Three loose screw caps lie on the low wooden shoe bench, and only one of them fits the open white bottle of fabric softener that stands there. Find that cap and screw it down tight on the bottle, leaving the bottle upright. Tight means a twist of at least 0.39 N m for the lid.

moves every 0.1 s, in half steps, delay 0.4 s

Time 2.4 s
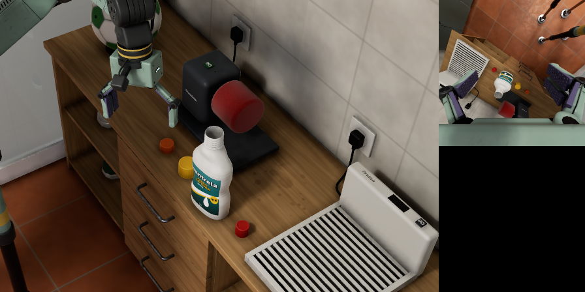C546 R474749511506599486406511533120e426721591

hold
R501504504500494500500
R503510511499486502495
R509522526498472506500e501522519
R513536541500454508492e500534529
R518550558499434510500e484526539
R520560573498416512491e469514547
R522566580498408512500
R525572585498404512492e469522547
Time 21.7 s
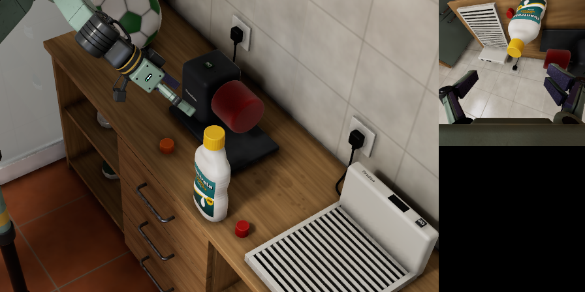C546 R493770547570571502465532588120e403741622

hold
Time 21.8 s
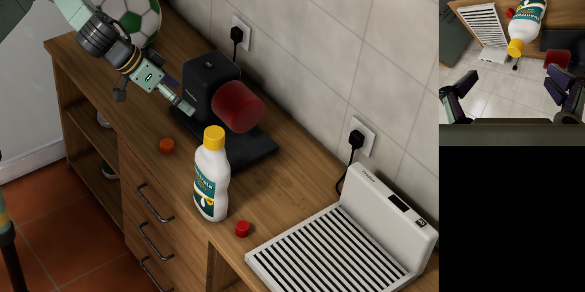C546 R493770547570571502465532588120e403741622

done
